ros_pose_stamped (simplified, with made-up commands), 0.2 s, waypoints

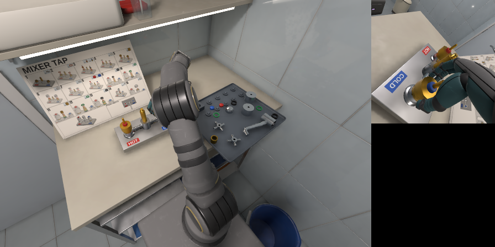R 476 -81 82, 0 0 -100, 6 100 0, 48, tips 13 9 105, 20 69 105, 5 69 106. Base. Head -34 50. Camera 4 115 590, 53 -36 -77, -56 -83 0
pose: {position: {x: 0.4763, y: -0.0812, z: 0.0815}, orientation: {x: -0.032, y: -0.999, z: -0.002, w: 0.001}}
gripper: {position: 0.0476}
thumb: {thumb_x: 0.0132, thumb_y: 0.0089, thumb_z: 0.1047}
index: {index_x: 0.0201, index_y: 0.0689, index_z: 0.1052}
middle: {middle_x: 0.0052, middle_y: 0.0693, middle_z: 0.1056}
base: {forward: 0.0000, left: 0.0000, turn_left: 0.000}
head: {pan: -0.600, tilt: 0.871}

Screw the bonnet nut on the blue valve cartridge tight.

pose: {position: {x: 0.4764, y: -0.0813, z: 0.0811}, orientation: {x: -0.015, y: -1.000, z: -0.001, w: 0.000}}
gripper: {position: 0.0474}
thumb: {thumb_x: 0.0134, thumb_y: 0.0084, thumb_z: 0.1047}
index: {index_x: 0.0201, index_y: 0.0691, index_z: 0.1052}
middle: {middle_x: 0.0051, middle_y: 0.0698, middle_z: 0.1056}
base: {forward: 0.0001, left: 0.0001, turn_left: 0.000}
head: {pan: -0.602, tilt: 0.872}
